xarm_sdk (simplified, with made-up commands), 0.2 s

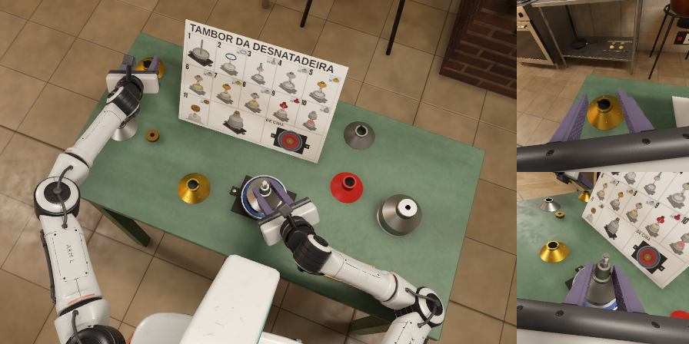R 482 15 121, 64 50 -59, 62 -78 0, 36. L 806 440 74, 82 17 -54, 21 -98 0, 56. Camera 118 -45 1210, 35 7 -93, 22 -98 0
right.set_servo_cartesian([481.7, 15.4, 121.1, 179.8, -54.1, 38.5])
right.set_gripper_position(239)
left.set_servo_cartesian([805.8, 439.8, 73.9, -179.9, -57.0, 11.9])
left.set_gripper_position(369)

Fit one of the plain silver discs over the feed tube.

right.set_servo_cartesian([481.7, 15.4, 109.1, 179.8, -54.1, 38.5])
right.set_gripper_position(0)
left.set_servo_cartesian([811.7, 441.1, 64.9, -179.9, -57.0, 11.9])
